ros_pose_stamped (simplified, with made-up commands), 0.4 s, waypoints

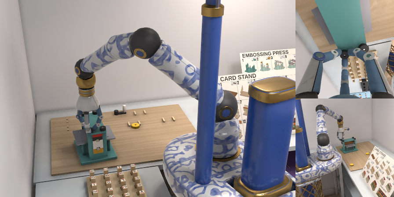R 433 337 164, 0 0 -100, -87 -50 0, 19, tips 0 -18 146, 15 9 145, -15 9 146. Base. Camera -883 790 935, 80 -43 -43, -48 -88 -1
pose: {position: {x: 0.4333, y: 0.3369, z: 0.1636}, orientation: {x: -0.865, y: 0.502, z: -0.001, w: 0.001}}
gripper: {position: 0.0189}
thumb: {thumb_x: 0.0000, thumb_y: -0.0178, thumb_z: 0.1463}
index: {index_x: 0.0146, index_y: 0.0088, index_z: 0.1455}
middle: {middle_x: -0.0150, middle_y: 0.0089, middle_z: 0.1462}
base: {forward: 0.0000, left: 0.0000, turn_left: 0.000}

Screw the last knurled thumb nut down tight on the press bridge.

pose: {position: {x: 0.4333, y: 0.3370, z: 0.1639}, orientation: {x: -0.929, y: 0.369, z: -0.001, w: 0.001}}
gripper: {position: 0.0235}
thumb: {thumb_x: 0.0000, thumb_y: -0.0210, thumb_z: 0.1458}
index: {index_x: 0.0174, index_y: 0.0104, index_z: 0.1452}
middle: {middle_x: -0.0169, middle_y: 0.0105, middle_z: 0.1457}
